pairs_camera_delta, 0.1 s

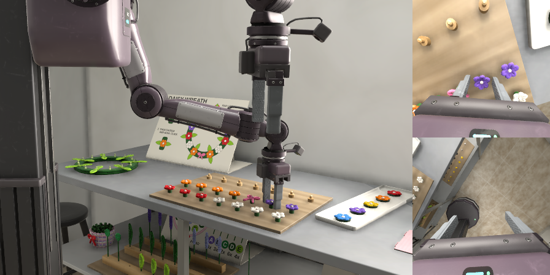R 99 -29 726, -1 98 19, 8 19 -98, 110. L 187 184 1241, -1 98 18, 37 17 -91, 50. Base. Camera 434, 1 -98 -18

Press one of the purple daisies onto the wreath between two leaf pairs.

R: position x=+0 y=+0 z=+0 rotation rx=-0.1 ry=+0.0 rz=-0.1 | L: position x=+0 y=+0 z=+0 rotation rx=+0.1 ry=+0.1 rz=-0.3 grip=-20 | base forward=+0 left=+0 turn_left=+0.0
